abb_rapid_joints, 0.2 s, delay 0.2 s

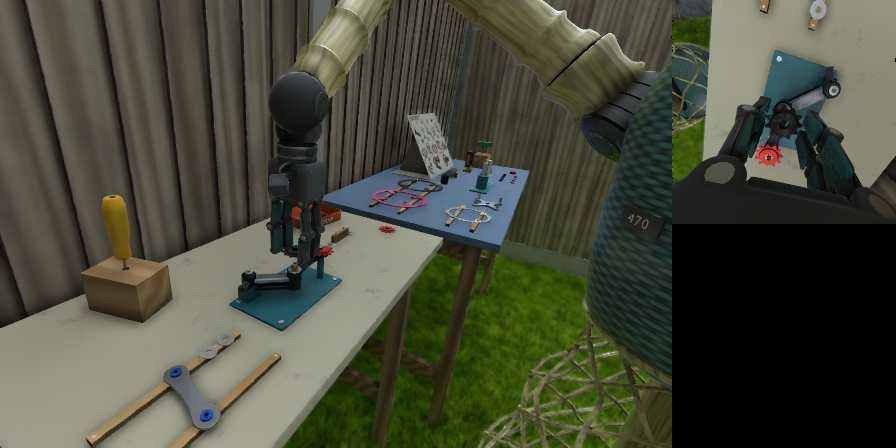R joints 131 26 36 115 -63 -50 2, 663 -120 110, 0 0 -100, 85 -52 0, 45. Torso joints 595. Camera 609 415 369, -2 -93 -38, -100 0 6
MoveAbsJ [131.3,26.4,36.2,114.9,-62.8,-50.0,2.1], vmax, fine, tool0;
g_MoveTo 45.0;
Set_torso [594.5];

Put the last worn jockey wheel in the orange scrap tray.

MoveAbsJ [135.3,34.0,33.0,115.3,-62.6,-54.1,-2.1], vmax, fine, tool0;
g_MoveTo 38.8;
